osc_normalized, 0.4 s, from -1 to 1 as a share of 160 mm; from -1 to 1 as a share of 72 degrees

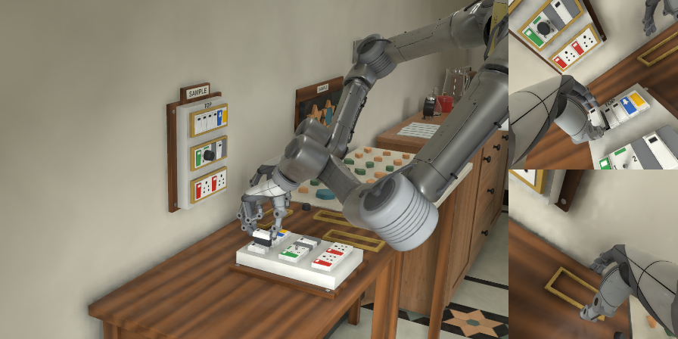R 647 -193 56, 2 0 -100, 95 -31 1, 84, tips 11 1 134, 26 101 136, 7 101 135, -11 44 71. L 595 99 85, 0 -1 -100, -97 24 -1, 39, tips 14 -21 134, 26 -76 135, 7 -76 135, -11 -46 60. Camera 269 1413 647, 25 -92 -29, -96 -26 2

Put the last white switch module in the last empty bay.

[0.000, 0.000, 0.000, 0.000, 0.000, 0.000, -0.62, 0.000, 0.000, 0.000, 0.000, 0.000, 0.000, 0.000, 0.000, 0.000, 0.000, 0.000, 0.000, 0.001, -0.001, -0.109, 0.000, 0.000, 0.000, 0.54, 0.000, 0.000, 0.000, 0.000, 0.000, 0.000, 0.000, 0.000, 0.000, 0.000, 0.000, 0.000]
